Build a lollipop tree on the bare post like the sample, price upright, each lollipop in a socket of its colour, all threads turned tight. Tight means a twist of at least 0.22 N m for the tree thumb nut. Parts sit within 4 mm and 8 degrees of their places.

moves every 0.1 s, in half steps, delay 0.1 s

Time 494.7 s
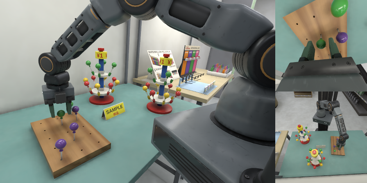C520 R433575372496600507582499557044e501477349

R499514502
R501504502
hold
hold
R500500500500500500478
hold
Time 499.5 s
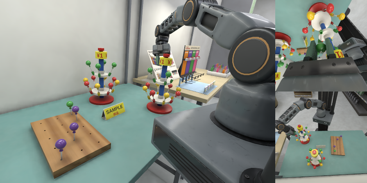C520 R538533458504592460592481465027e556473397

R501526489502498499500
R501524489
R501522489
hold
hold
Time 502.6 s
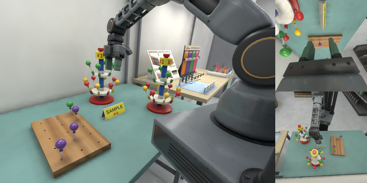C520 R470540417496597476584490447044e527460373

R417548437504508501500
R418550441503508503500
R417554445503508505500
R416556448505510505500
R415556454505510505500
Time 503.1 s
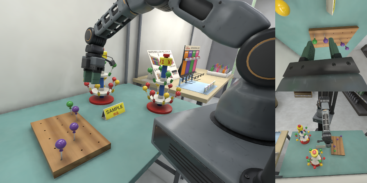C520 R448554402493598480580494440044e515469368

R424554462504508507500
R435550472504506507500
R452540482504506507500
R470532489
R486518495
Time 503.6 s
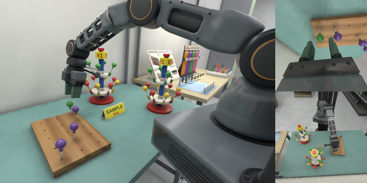C520 R433566394487598484577500436044e507481365

R496508499
hold
hold
R498504501503500497500
R496510499504500493500
R495520497507500488500
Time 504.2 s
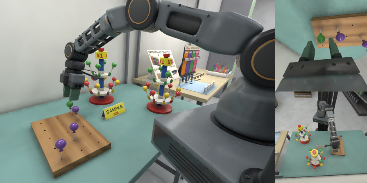C520 R432567394487598485576500436044e506483365

R497526497507500488500
R498532494506500492500
R498536494503500495500
R499530496
R498522499
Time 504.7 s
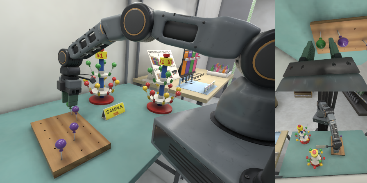C520 R432575393496599490576497436044e503492363

hold
R500504500
hold
hold
R500498500500500500478
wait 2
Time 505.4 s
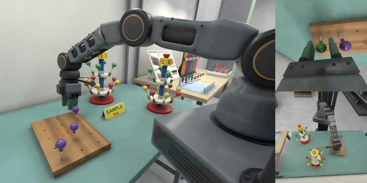C520 R431577393496599490576497436044e503494363

hold
hold
hold
hold
hold
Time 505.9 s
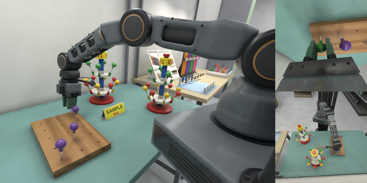C520 R431577393496599490576497436027e503494363

R500490500
R498472499
R510452499498502501500
R531438500494502500500
R558436507489504499500
R582444512485506500500
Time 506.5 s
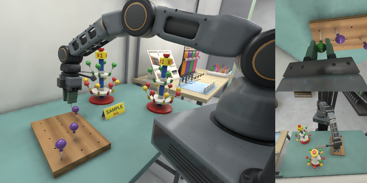C520 R434568393495599488576496435027e505485363

R595452516486506502500
R600452519489506505500
R600454519491506504500
R598456520493506504500
R600456519495506503500
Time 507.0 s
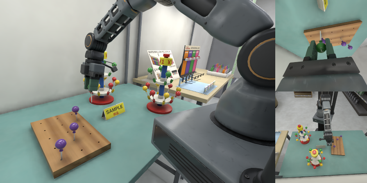C520 R457555397492597478572491432027e519461366

R598456520497506505500
R600454517497504505500
R598454518499504504500
R599454515
R599454515501502504500
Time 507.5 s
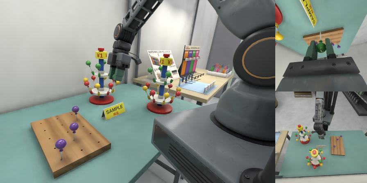C520 R482543402486596476569493428027e537445364

R599454513501502504500
R601454513501502504500
R601454513501502502500
R601456513501504502500
R601458515501504502500
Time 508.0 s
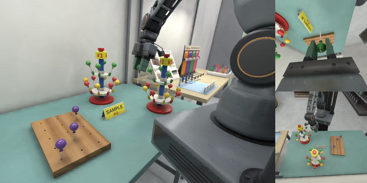C520 R508531405481596477568496427027e553435357

R603460514499504502500
R604464518497504505500
R605468522495506505500
R605474528494508508500
R601484537493510512500
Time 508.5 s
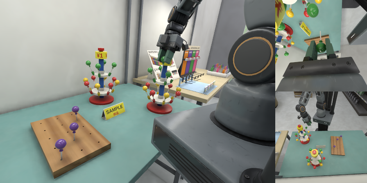C520 R534522409476594477565498424027e565430351

R592498552494510518500
R581512570498510523500
R563524583501510527500
R548536589505510526500
R530540583508510523500
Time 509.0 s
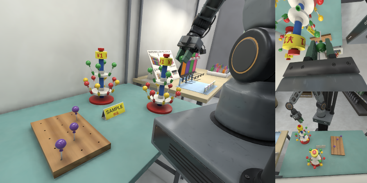C520 R556522423458587476557506418027e574435363

R516540570509508518500
R507536552509506512500
R500530533
R498518515502502501500
R497508505
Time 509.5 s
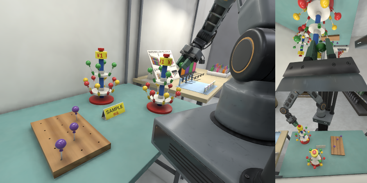C520 R560532440444582485551518416027e579445377

hold
hold
hold
R497504497501500498500
R493510496503502495500
R491516496503502495500
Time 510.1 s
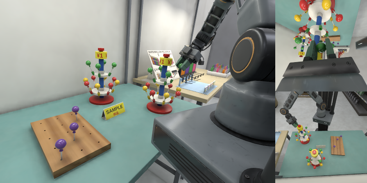C520 R560533440445582485550519416027e579445377

R489520499501500496500
R489522499
R489522499
R492520500
R494516500
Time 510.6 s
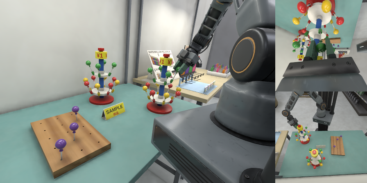C520 R557538439447584486551518416027e577445378

R496510499
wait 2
R500500500500500500540
R500500500500500500540
R500500500500500500540
R500500500500500500540
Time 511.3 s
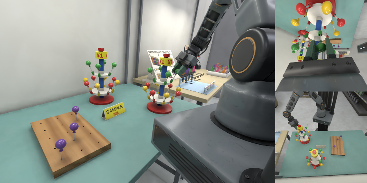C520 R556540439447584486551518416027e577446379

R500500500500500500540
R500500500500500500540
R500500500500500500540
R500500500500500500540
R500500500500500500534
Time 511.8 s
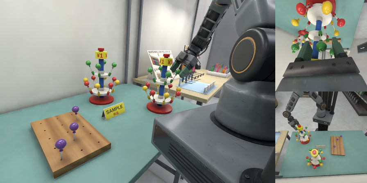C520 R556540439447584486551518416065e577446379

hold
hold
hold
R502496501
R511484503
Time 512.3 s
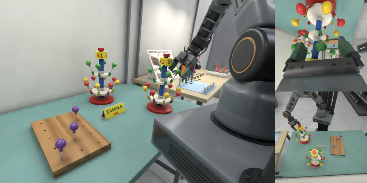C520 R556540439447584486551518416094e577446379

R522468505
R535446507
R544428511
R551418513
R553416513
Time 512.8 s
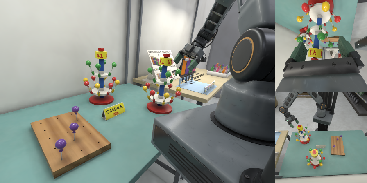C520 R564527441447584486550518416094e579444376

R548426510
R539438508
R527458507
R516474506
R509488502
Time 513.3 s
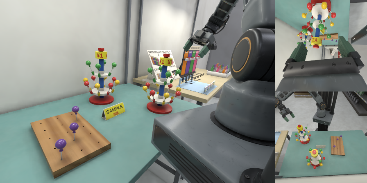C520 R574511444447584486550518416094e583442373

hold
R500500500
hold
hold
hold
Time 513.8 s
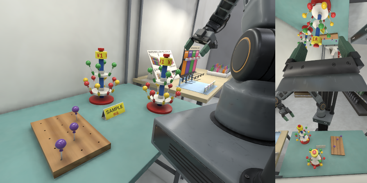C520 R575510444447584486550518416094e583442373

hold
hold
hold
hold
hold
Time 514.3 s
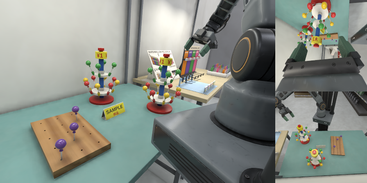C520 R575510444447584486550518416094e583442373

done
